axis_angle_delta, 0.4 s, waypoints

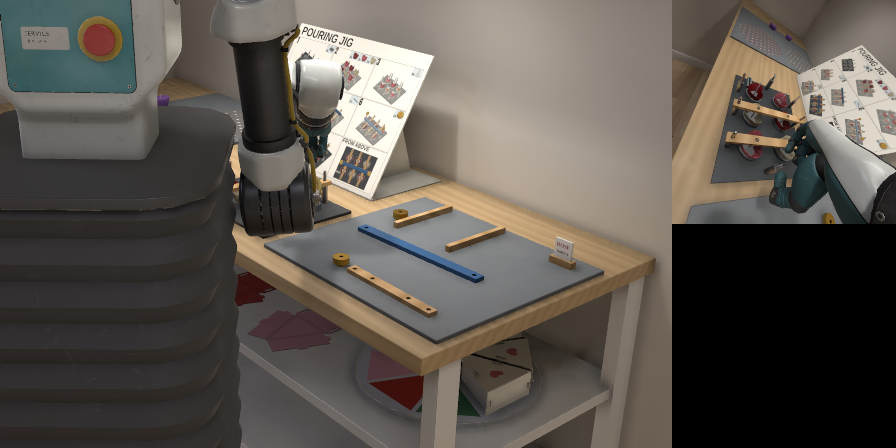R 461 -234 892, -1 2 -100, 98 19 0, 17, tips 17 24 107, 17 69 108, 7 44 74, -10 41 66, -21 39 60. Base. Camera -1097 -270 1447, 92 -2 -38, -1 -100 1

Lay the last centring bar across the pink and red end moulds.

position: -10.6 -5.5 -1.7; rotation: -0.02 0.01 -1.00 25.7; thumb: 0.0 0.0 0.0; index: 0.0 0.0 0.0; middle: 0.0 0.0 0.0; ring: 0.0 0.0 0.0; little: 0.0 0.0 0.0
base: 0.0 0.0 0.0
